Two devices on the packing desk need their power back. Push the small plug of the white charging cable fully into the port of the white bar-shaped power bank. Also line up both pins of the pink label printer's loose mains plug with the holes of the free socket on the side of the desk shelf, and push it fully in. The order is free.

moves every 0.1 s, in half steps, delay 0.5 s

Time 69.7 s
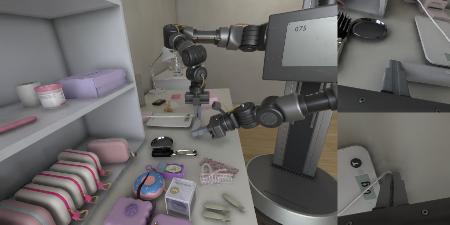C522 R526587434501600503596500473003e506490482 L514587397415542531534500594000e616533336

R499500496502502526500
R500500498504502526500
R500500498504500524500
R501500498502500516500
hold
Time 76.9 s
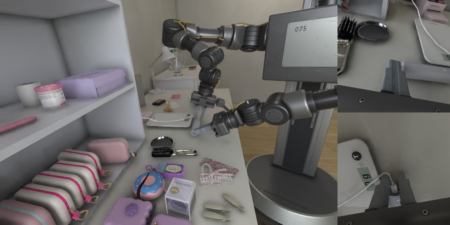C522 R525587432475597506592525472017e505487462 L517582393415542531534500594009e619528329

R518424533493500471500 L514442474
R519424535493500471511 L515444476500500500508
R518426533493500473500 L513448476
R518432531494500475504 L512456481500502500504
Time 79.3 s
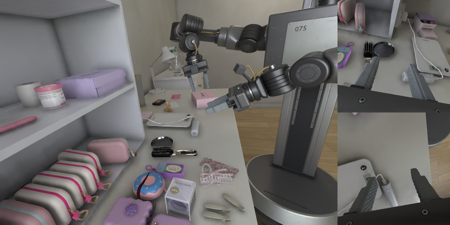C522 R533554445521597493593478472060e516485510 L526554381415542531534500594050e627508314

done
